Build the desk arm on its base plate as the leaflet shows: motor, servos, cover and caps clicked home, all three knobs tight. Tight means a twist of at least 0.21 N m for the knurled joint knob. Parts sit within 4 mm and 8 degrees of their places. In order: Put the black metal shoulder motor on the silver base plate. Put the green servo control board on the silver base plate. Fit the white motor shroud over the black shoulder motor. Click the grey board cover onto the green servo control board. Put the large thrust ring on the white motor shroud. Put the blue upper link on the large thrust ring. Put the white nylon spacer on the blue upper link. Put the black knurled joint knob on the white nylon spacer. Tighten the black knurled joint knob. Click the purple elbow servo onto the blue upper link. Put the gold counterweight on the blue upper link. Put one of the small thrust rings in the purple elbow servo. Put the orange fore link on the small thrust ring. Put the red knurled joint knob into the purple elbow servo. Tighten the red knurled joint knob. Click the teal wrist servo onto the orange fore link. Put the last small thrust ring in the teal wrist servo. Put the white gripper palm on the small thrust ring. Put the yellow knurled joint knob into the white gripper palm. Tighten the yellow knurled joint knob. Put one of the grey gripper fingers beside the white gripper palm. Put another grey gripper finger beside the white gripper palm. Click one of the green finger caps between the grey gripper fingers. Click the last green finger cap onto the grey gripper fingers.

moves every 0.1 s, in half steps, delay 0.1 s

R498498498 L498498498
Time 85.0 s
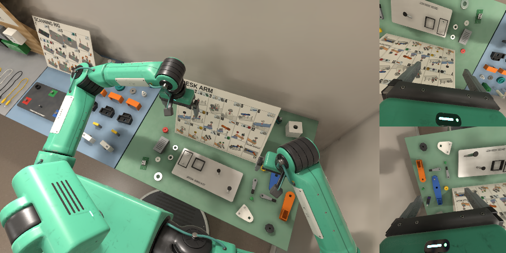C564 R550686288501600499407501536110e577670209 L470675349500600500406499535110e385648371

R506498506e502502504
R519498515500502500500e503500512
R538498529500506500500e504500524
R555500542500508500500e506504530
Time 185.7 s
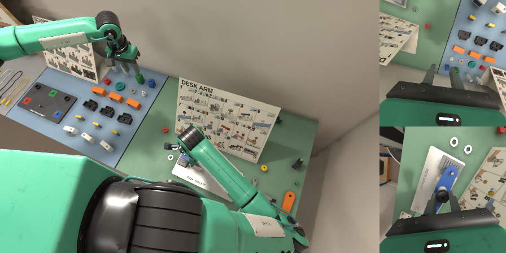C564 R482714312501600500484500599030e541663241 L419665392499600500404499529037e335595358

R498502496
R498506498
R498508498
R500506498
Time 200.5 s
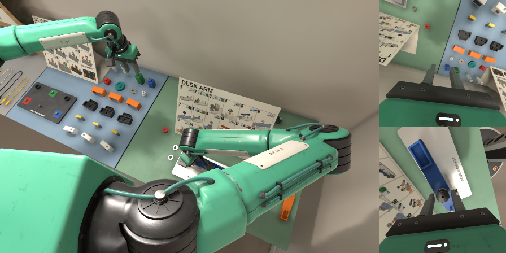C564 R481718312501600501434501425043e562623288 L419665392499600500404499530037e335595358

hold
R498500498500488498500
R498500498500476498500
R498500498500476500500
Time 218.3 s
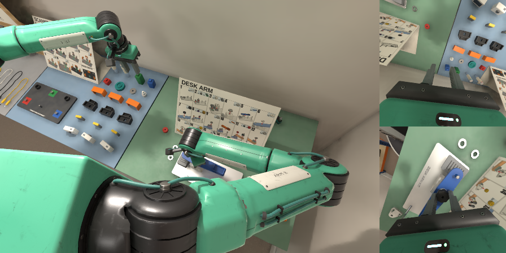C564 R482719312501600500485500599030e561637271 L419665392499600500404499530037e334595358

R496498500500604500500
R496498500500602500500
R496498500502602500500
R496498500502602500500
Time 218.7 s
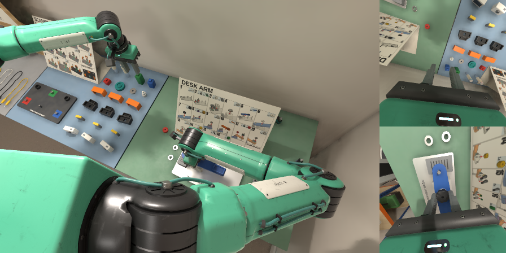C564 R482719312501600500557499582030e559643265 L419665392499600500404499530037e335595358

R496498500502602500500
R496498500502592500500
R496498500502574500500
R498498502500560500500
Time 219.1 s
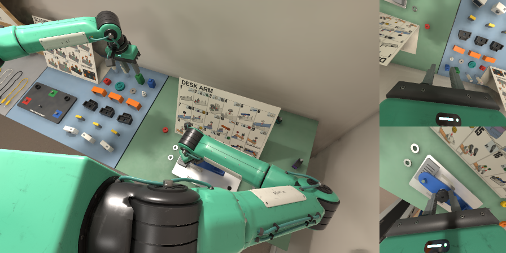C564 R482719312501600500595499531030e556647260 L419665392499600500404499530037e335595358

R498498502500556500500
R498498502502556500500
R498498502502554500500
R498498502502554500500
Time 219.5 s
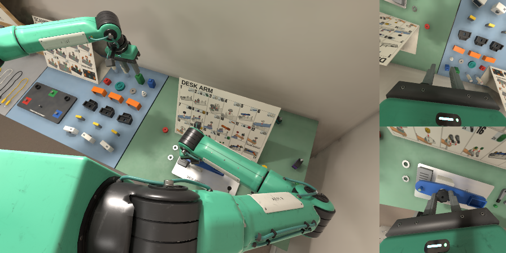C564 R482719312501600500600499491030e554651256 L419665392499600500404499530037e335595358

R498498502502554500500
R498498502502556500500
R498496502502556500500e487514489
R498496502502554498500
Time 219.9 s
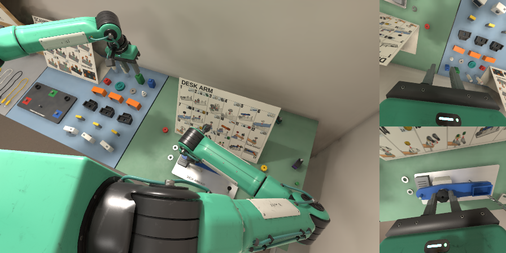C564 R482719312501600500588499453030e552654252 L419665392499600500404499530037e335595358

R498496502502554500500
R498496502502556500500
R498496502502556500500
R498496502502556500500
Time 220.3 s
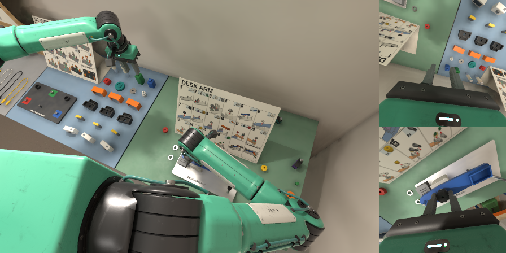C564 R482719312501600500564499423030e548657248 L419665392499600500404499530037e335595358

R498496502500556500500
R498496502500556500500
R498496502502556500500
R496496500502558500500
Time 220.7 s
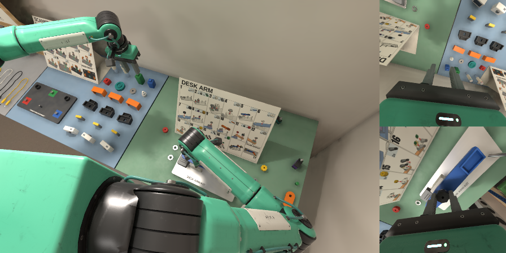C564 R482719312501600500529500404032e544661243 L419665392499600500404499530037e335595358

R494498500500558500506
R494498500502556500500
R496498502502556500506
R496498502502544500500
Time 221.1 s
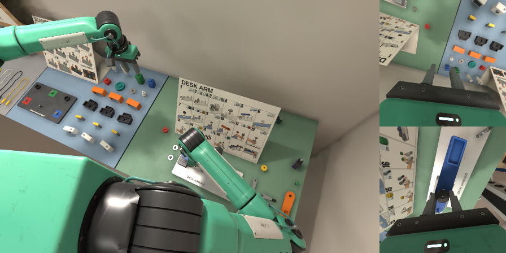C564 R482719312501600500489500401033e538666238 L419665392499600500404499530037e335595358

R498498502502524500500
R496498502502506500506
hold
R498498502500500500506
hold
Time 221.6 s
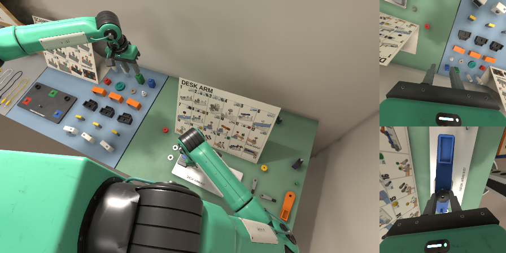C564 R482719312501600500479500402031e536667237 L419665392499600500404499530037e335595358

hold
R498498498500500500500
hold
hold
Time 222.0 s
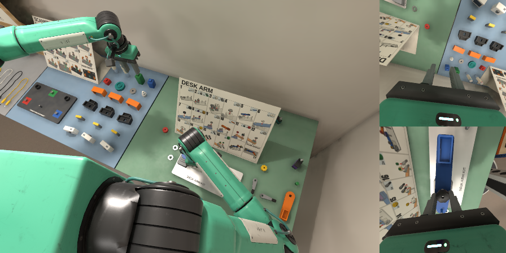C564 R482719312501600499478500403031e536667237 L419665392499600500404499530037e335595358

hold
R498498498500500500500
hold
hold
hold
R498498498500500500515
R498498498500500500512
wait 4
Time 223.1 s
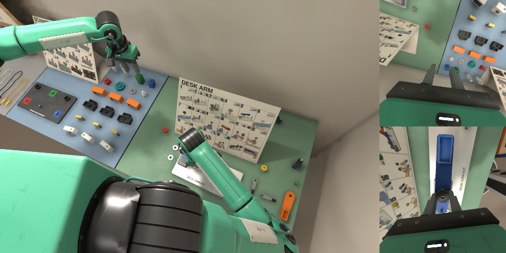C564 R482719312501600499477500403043e536667237 L419665392499600500404499530037e335595358

hold
R500498500502470500500
R498498500502426500500
R498498500500400500500
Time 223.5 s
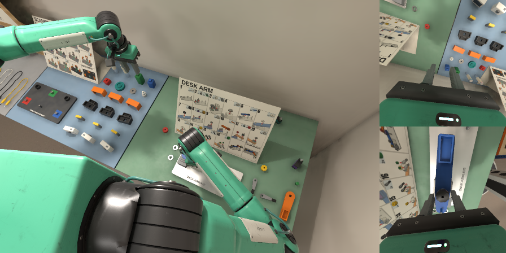C564 R482719312501600500492500400043e540665240 L419665392499600500404499530037e335595358

R500498500500394500500
R500498500500392500500
R498498498500392500500
R498498498500392500500
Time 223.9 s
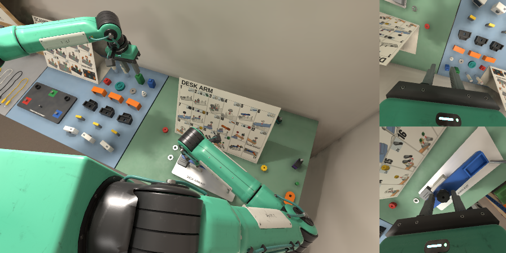C564 R482719312501600501564500423043e549657249 L419665392499600500404499530037e335595358

R498498496500392500500
R500498498498392500500
R500498498498392500500
R498498498500394500500
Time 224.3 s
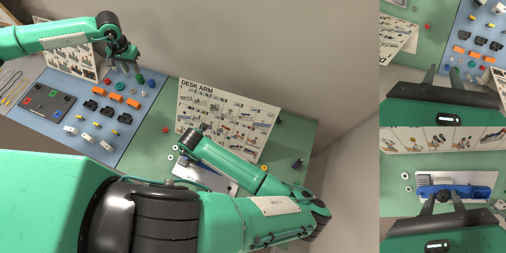C564 R482719312501600500600499492043e555650257 L419665392499600500404499530037e335595358

R498498498500394500500
R498498498500420500500
R500498498500462500500
hold
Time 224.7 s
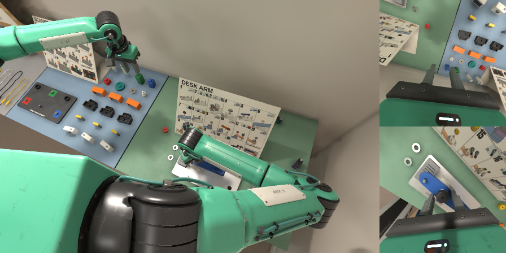C564 R482719312501600500585499553043e557646262 L419665392499600500404499530037e335595358

hold
hold
R498498496500512500500
R498500496500522502496
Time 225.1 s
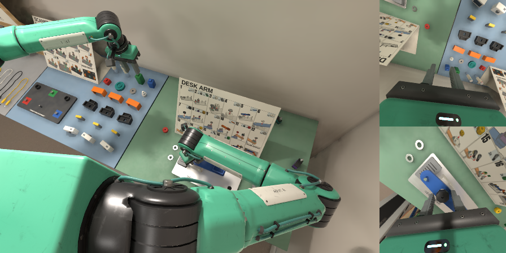C564 R482719312501600500586499552043e557646262 L419665392499600500404499530037e335595358

R498500496500518502500
R500498498500508500496
hold
R498498498500500500496
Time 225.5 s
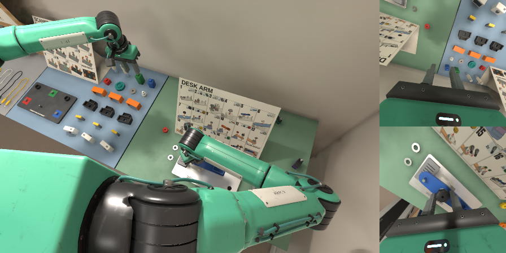C564 R482719312500600500590500544035e557646261 L419665392499600500404499530037e335595358

hold
R498498498500500500496
hold
R498498498500502500500
R498498498500522500500
R498498498500542500496
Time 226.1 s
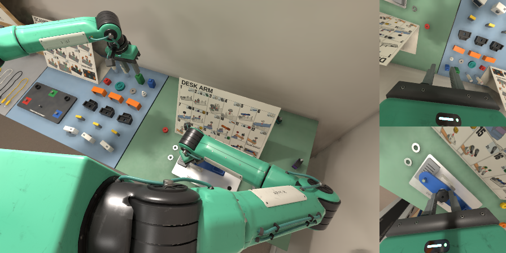C564 R482719312500600500590500543031e557646260 L419665392499600500404499530037e335595358

R498498498500494500500
R498498498500476500506
hold
R498498500500498500506
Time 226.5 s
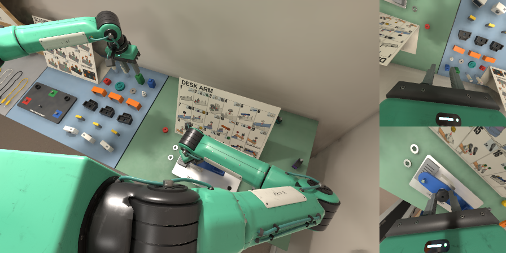C564 R482719312500600500591500541030e557646260 L419665392499600500404499530037e335595358

hold
R498498498500500500490
R498498498500508500500
R498498498500518500500
R498498498500518500500
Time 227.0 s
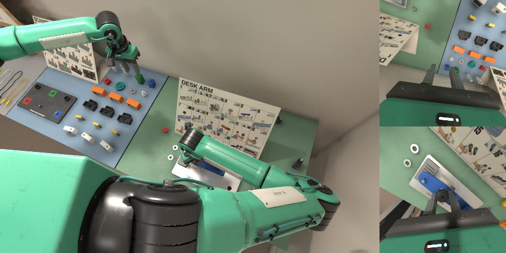C564 R482719312500600500592500539030e557647260 L419665392499600500404499530037e335595358

hold
hold
R498498500500504500514
R498498500500504500510
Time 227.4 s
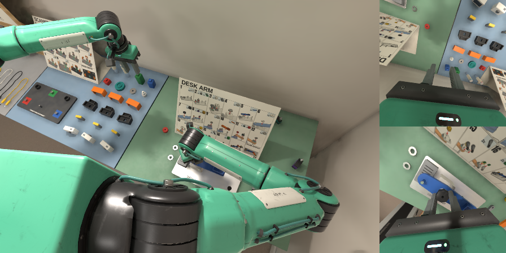C564 R482719312500600500594500534030e557647260 L419665392499600500404499530037e335595358

hold
hold
hold
R498486496500498500500
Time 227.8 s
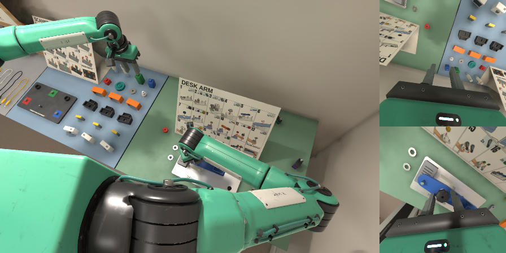C564 R482719312500600500594500533040e557647260 L419665392499600500404499530037e335595358

R498474498500496500500
R502464498502494500500
R506460498502494500500
R522466498500488500500
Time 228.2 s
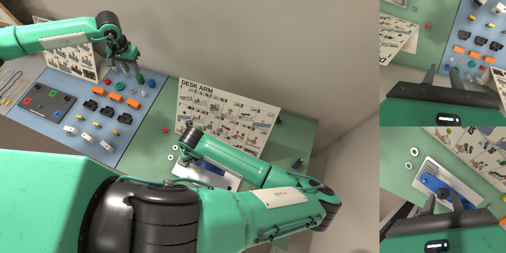C564 R482713312500600501593500536040e559644260 L419665392499600500404499530037e335595358

R540476497500478500500
R566486497500464500500
R586494496500454500500
R600498497500448500500
